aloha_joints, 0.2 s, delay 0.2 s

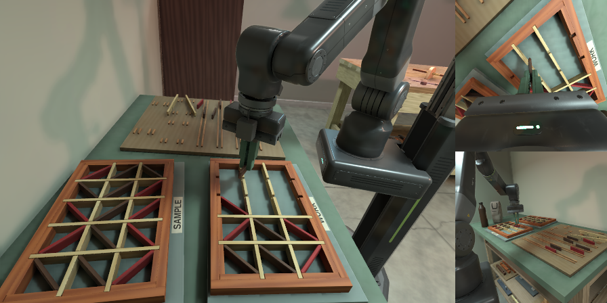R joints -54 37 85 0 58 -20, 409 365 77, 0 0 -100, -96 27 0, 5. Torso joints 438. Camera 388 796 368, 13 -84 -53, -98 -20 8
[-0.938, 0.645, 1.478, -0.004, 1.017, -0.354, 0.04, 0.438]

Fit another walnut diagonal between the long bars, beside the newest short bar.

[-1.065, 0.692, 1.425, -0.002, 1.020, -0.094, 0.00, 0.438]
